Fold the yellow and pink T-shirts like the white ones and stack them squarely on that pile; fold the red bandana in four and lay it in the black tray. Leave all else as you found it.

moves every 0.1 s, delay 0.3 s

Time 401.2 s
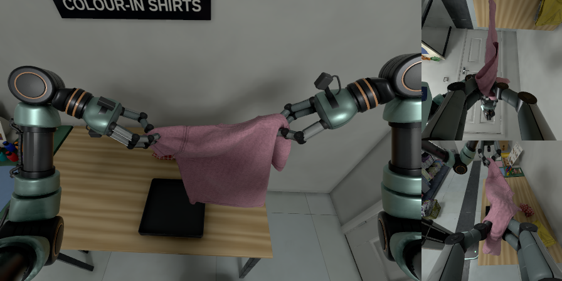C549 R536583326421562502503500600000t500497641i512507645m488506644e598608276 L463590328582557497503500600000t500502641i512494645m488494645e406613274 E500549

hold
hold
hold
hold
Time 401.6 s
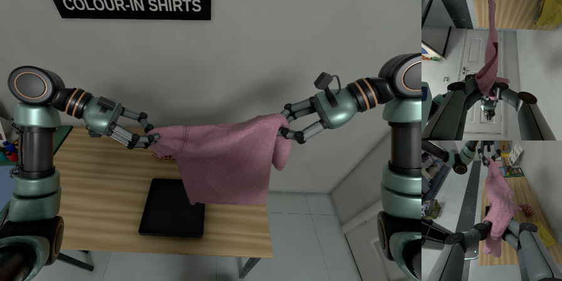C549 R536583326421562502503500600000t500497641i512507645m488506644e597608276 L463590328582557497503500600000t500502641i512494645m488494645e406613274 E500549

hold
hold
hold
hold
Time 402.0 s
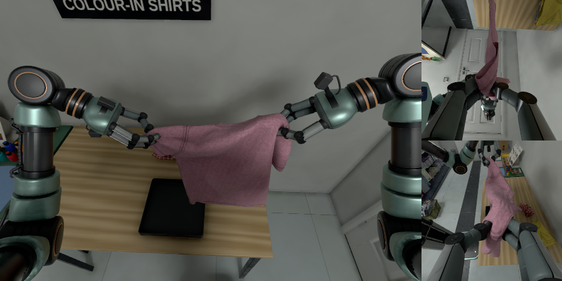C549 R536583326421562502503500600000t500497641i512507645m488506644e597608276 L463590328582557497503500600000t500502641i512494645m488494645e406613274 E500549

hold
hold
hold
hold
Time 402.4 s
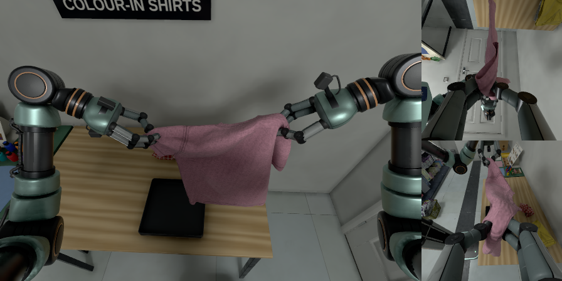C549 R536583326421562502503500600000t500497641i512507645m488506644e597608276 L463590328582557497503500600000t500502641i512494645m488494645e406613274 E500549

hold
hold
hold
hold
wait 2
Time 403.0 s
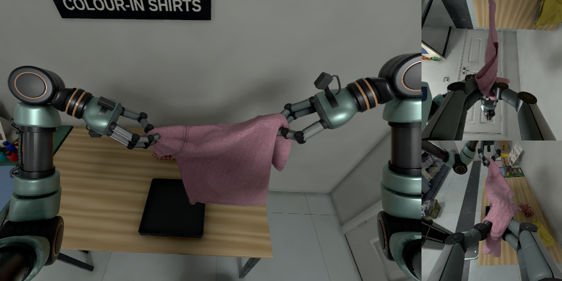C549 R536583326421562502503500600000t500497641i512507645m488506644e597608276 L463590328582557497503500600000t500502641i512494645m488494645e406613274 E500549

R507496500500498501500 L507498493500499500500
R515493502499495502500 L515497488500498501500
R520492503499494503500 L519497486500497500500
R521492503499495503500 L520497486500496500500
R519493502500496503500 L519497486500496499500
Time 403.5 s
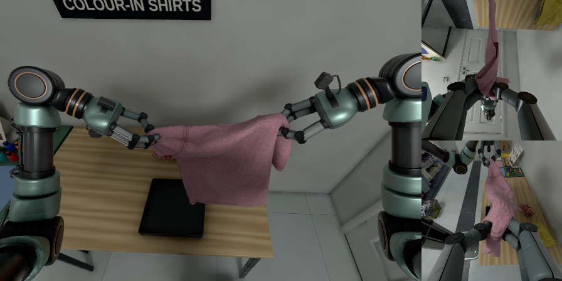C549 R537582326421561501502500600000t500497641i512507645m488506644e599607276 L464590328582557498503500600000t500502641i512494645m488494645e406613274 E500549

R518493502500496504500 L518496485500496499500
R518492503500496504500 L517497485500495498500
R518492503500496505500 L517497485501494497500
R518492503501496505500 L518498485501494497500
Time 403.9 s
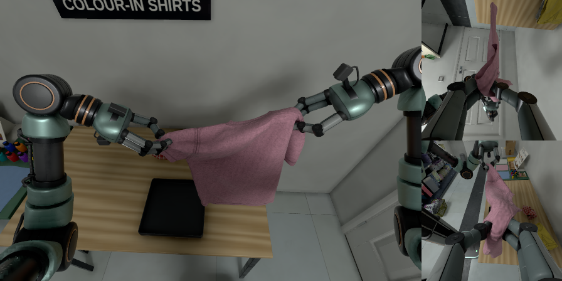C549 R544580328419558495495502600000t500497641i512507645m488506644e603602276 L470589323582558502498500600000t500502641i512494645m488494645e412617272 E500549

R518493502501496505500 L518497485500494497500
R518493502501497505500 L518497486500493496500
R518493502502497506500t500517490 L518498486500492495500
R518492502502498507500 L518498485500492495500
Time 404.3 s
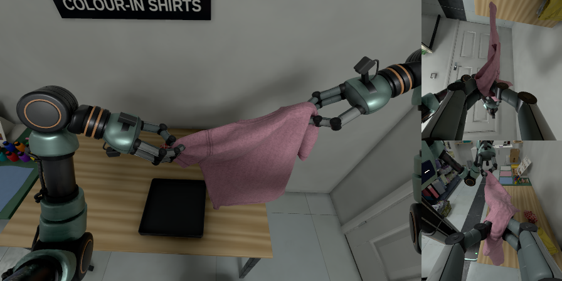C549 R552576330415552490488501599000t500497641i512507645m488506644e608598276 L479588317583554509490499599000t500502641i512494645m488494645e421622268 E500549

R516493502502498506500 L516497486499492495500t500483490
R510495501501499504500 L510497491499495497500
Ri500483491
hold
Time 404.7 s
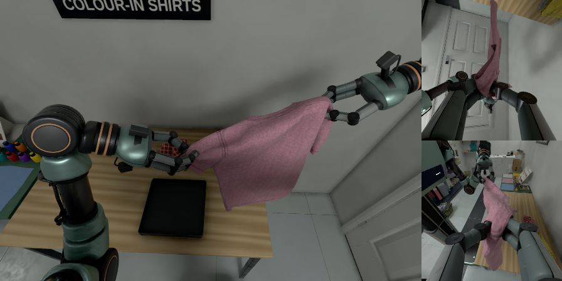C549 R560574331411545487484497599000t500497641i512507645m488506644e611595275 L487587312585549519479500598000t500502641i512494645m488494645e436628262 E500549

Li500517491
hold
hold
R500499497
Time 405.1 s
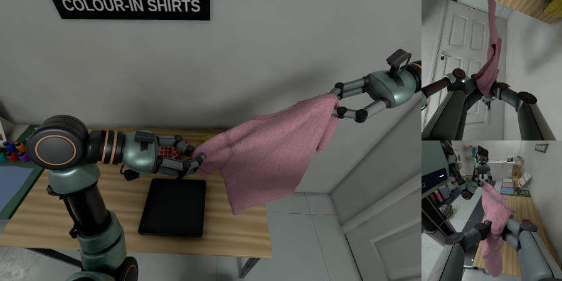C549 R563573332410541486483496598000t500497641i512507645m488506644e611594275 L490587310586547522474501597000t500502641i512494645m488494645e443629259 E500549

R499499497 L499499497
hold
hold
hold
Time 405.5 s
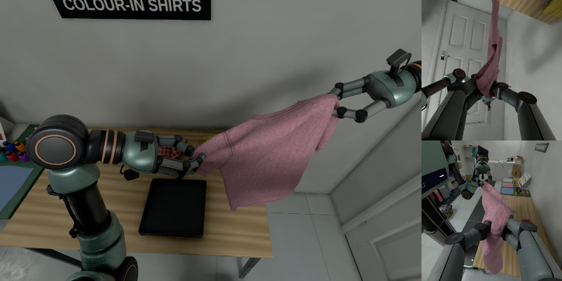C549 R563573332410541486483496598000t500497641i512508645m488506644e612594275 L490587310586547522474501597000t500502641i512494645m488494645e444629259 E500549

hold
hold
hold
hold
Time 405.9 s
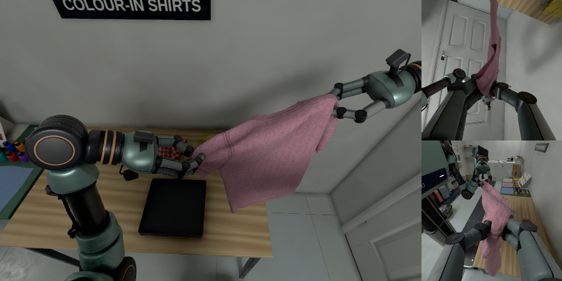C549 R562573332410541486483496598000t500497641i512508645m488506644e612594275 L490587310586547522474501597000t500502641i512494645m488494645e443629259 E500549

B501500503
B504500511
B508500522
L498500501 B512500532
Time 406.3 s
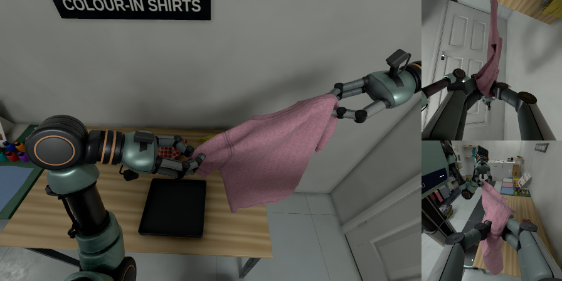C549 R562573332410541486483496598000t500497641i512508645m488506644e612594275 L490587310586547522475501597000t500502641i512494645m488494645e443629259 E500549

B516500542
B520500550
B523500560
B525500565
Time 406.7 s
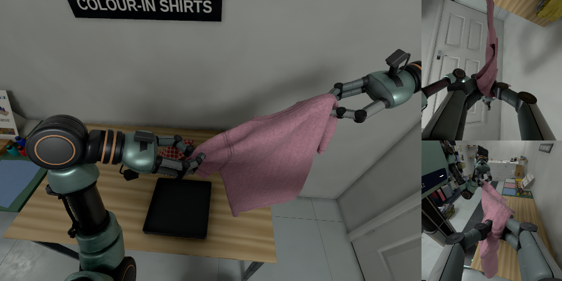C549 R562572332410541486483496598000t500497641i512508645m488506644e611594276 L489587311586547522474501597000t500502641i512494645m488494645e443629260 E500549

B527500571
B530500578
B530501579
B531501583
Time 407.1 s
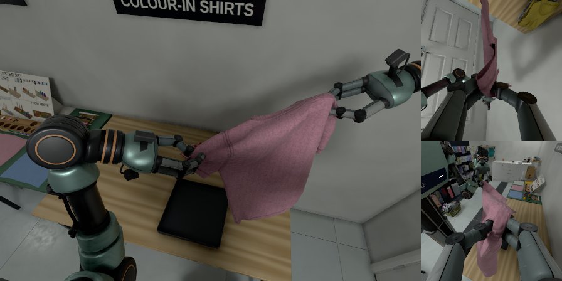C549 R562573332410541486483496598000t500497641i512508645m488506645e611594275 L490587310586547522474502597000t500502641i512494645m488494645e443629259 E500549

B531501584
Rm500485492 B531501584
B530501580
B529500576
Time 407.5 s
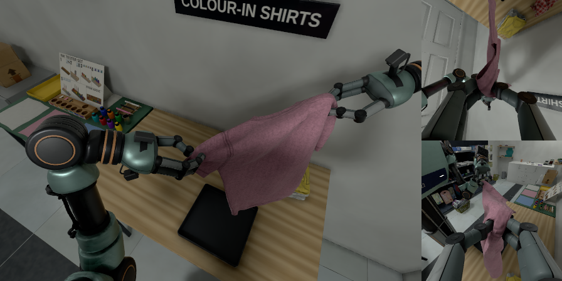C549 R562573332410541486483496598000t500497641i512508645m488506645e611594275 L489587310586547522475501597000t500502641i512494645m488494645e443629259 E500549

B527500571
B526500568
B522500558
B519500552
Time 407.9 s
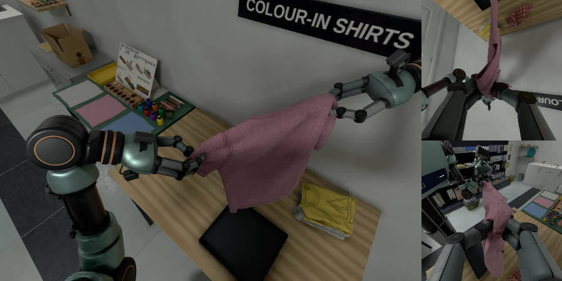C549 R562573332410541486483496598000t500497641i512508645m488506645e610594278 L490587310586547522475502597000t500501641i512494645m488494645e442629258 E500549

B515500542
B512500533
Lm500518491 B509500522
B505500511
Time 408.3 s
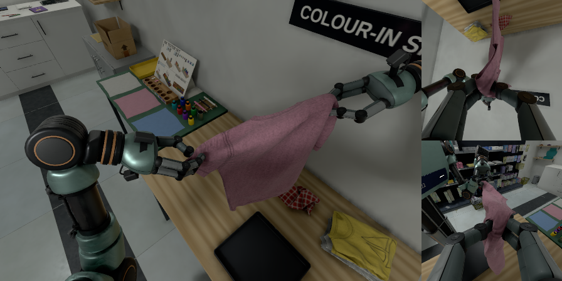C549 R562573331410541486483496598000t500497641i512508645m488506645e612594274 L490587310586547522475502597000t500501641i512494645m488494645e443629258 E500549

Lt500483490
hold
hold
hold
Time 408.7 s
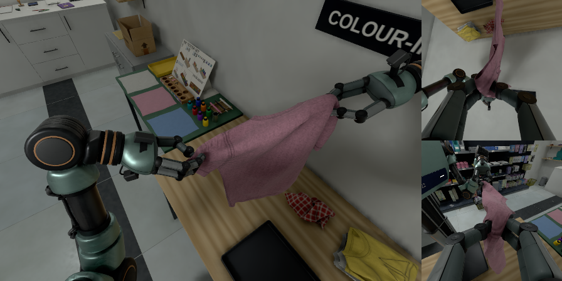C549 R562572331410542486483496598000t500497641i512508645m488506645e612594274 L490587310586547522475502597000t500501641i512494645m488494646e444629258 E500549

Li500518491
hold
hold
hold
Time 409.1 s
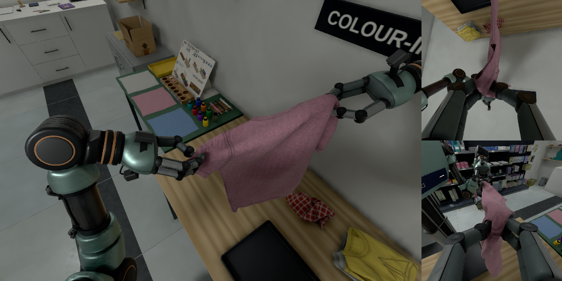C549 R562573332410541486483496598000t500497641i512508645m488506645e612594275 L490587310586547522475501597000t500501641i512494645m488494646e443629259 E500549

hold
L499499498
hold
hold
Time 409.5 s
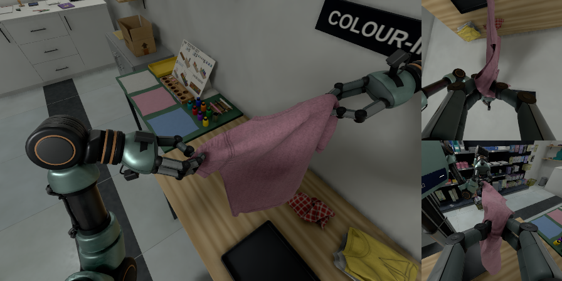C549 R562573332410541486483496598000t500497641i512508645m488506645e612594275 L490587310586547522475501597000t500501641i512494645m488494646e444629259 E500549

hold
E500503
E500513
E500524
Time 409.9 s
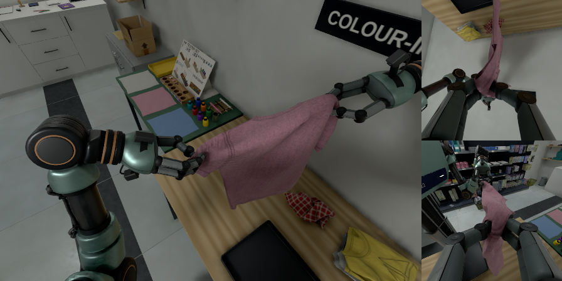C549 R562573332410541486483496598000t500497641i512508645m488506645e612594275 L490587310586547522475501597000t500501641i512494645m488494646e444629259 E500549

E500524
hold
hold
hold
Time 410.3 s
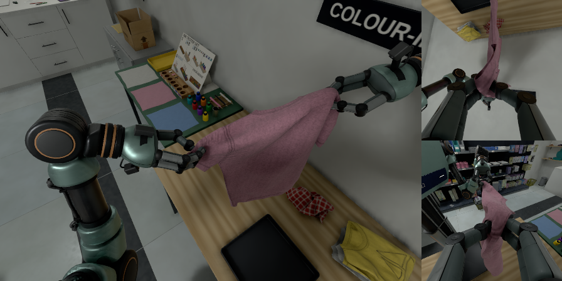C550 R562572332410541486483496598000t500497641i512508645m488506645e612594275 L490586311586547522475501597000t500501641i512494645m488494646e444628259 E500550

hold
hold
hold
Rm500485492
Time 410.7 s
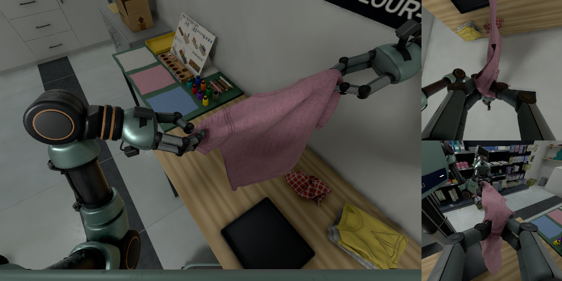C554 R562570333410541486483496598000t500497641i512508645m488506645e612592276 L490585312586547522474501597000t500501641i512494645m488494646e444627260 E500554

hold
hold
hold
hold
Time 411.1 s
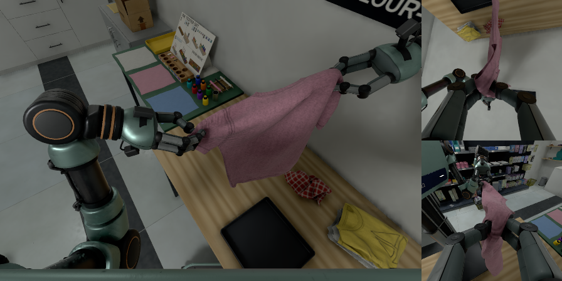C554 R562570333410541486483496598000t500497641i512508645m488506645e612592276 L490585312586547522474501597000t500501641i512494645m488494646e444627260 E500554

hold
hold
hold
hold
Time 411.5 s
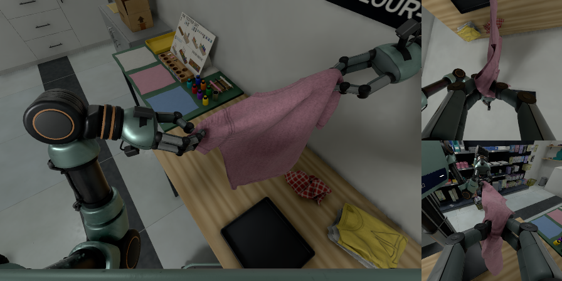C554 R562570333410541486483496598000t500497641i512508645m488506645e612592276 L490585312586547522474501597000t500501641i512494645m488494646e444627260 E500554

hold
hold
hold
hold
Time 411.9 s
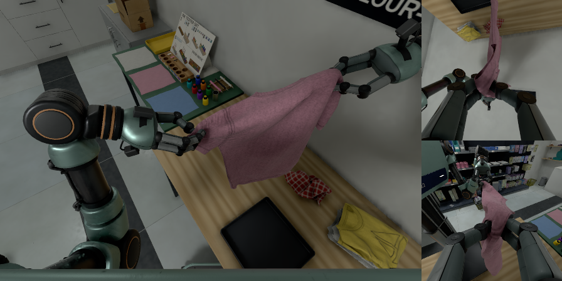C554 R562570333410541486483496598000t500497641i512508645m488506645e612592276 L490585312586547522474501597000t500501641i512494645m488494646e444627260 E500554

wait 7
R499500498 L499500498
R499503498e498505502 L499503498e500504501
R499509499e498511502 L499509499e499510501
R498515499e498517503 L498515499e498516502
R498520499e498521501 L498521499e499520500
R499524499e499524500 L499525499e500523496
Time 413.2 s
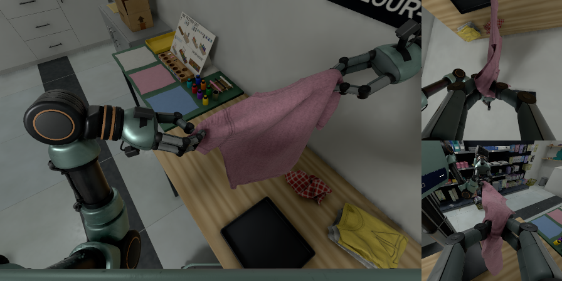C554 R562571333410541486483496598000t500497641i512508645m488506645e612591276 L490585311586547522475501597000t500501641i512494645m488494646e444626260 E500554

R499525498e499523499 L499526499e500523495
R499523498e499523500 L499524498e500523497
R499520498e499522502 L499520498e500521501
R499520498e498522502 L499520498e500521502
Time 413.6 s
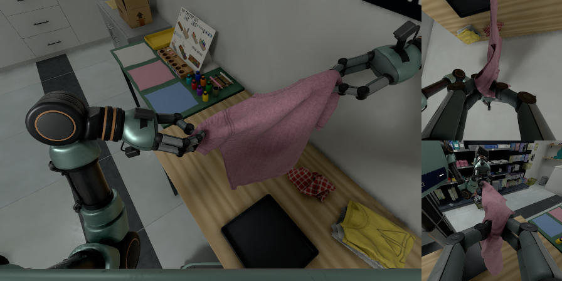C554 R562572333410541486483496598000t500497641i512508645m488506645e612591276 L490586312586547522475501597000t500501641i512494645m488494646e444626259 E500554

R499521499e498523502 L498521499e499522501
R499521499e498522502 L498522499e499522500
R498519499e499521502 L499520499e500521502
R498520498e499522502 L499520498e501521502
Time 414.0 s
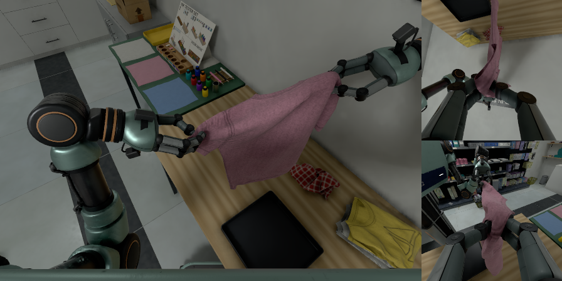C554 R562572333410541486483496598000t500497641i512508645m488506645e612593275 L490587312586547522475501597000t500501641i512494645m488494646e444627258 E500554

R499519498e499521502 L499519498e500521502
R499521498e499522501 L499522499e499522500
R499520499e499521502 L499520499e499521501
R499520499e499521502 L499520499e500521501
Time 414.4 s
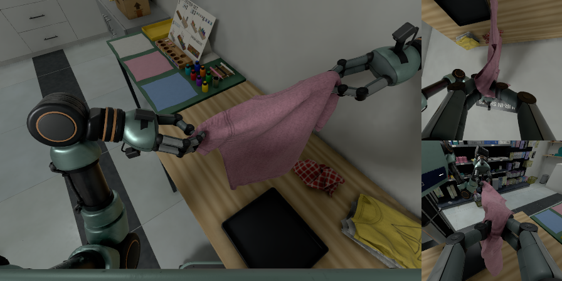C554 R562572333410541486483496598000t500497641i512507645m488506645e612593275 L490586311586547522475501597000t500501641i512494645m488494646e444627258 E500554

R499519498e499521502 L499519499e500520501
R499520498e499522501 L499521499e499521501
R499518498e499521502 L499519498e499520503
R499514499e498519504 L499515498e499519507
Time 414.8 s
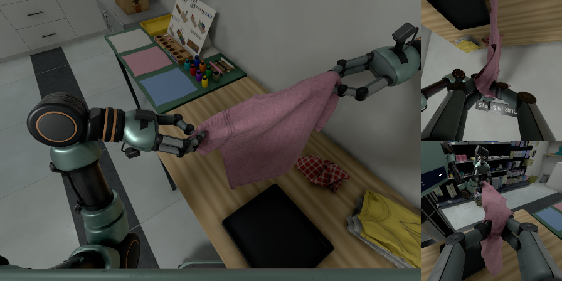C554 R562572333410541486483496598000t500497641i512507645m488506645e612592275 L490586312586547522475501597000t500501641i512494645m488494646e444626258 E500554

R499508499e498513504 L499508499e500513507
hold
L499500499
hold
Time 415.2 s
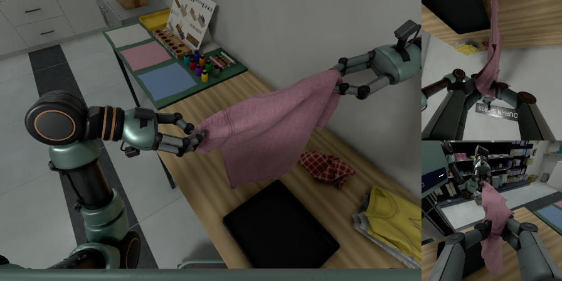C554 R562571333410541486483496599000t500497641i512507645m488506645e612592276 L490586311586547522475502597000t500501641i512494645m488494646e444627259 E500554

hold
hold
hold
hold
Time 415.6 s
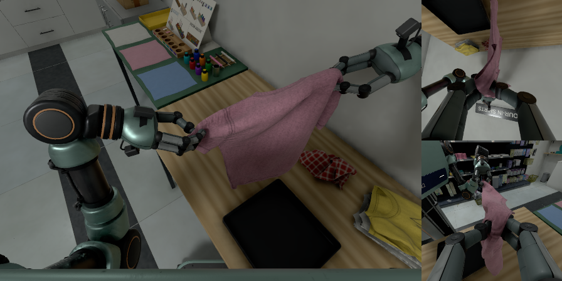C554 R562570333410541486483496598000t500497641i512507645m488506645e612592276 L490585312586547522475501597000t500501641i512494645m488494646e444626260 E500554

hold
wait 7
R497505502502502500500 L497505503500500501500
R496510506503505500500 L495510508500499501500
R495512508503506500500 L494513510499499502500
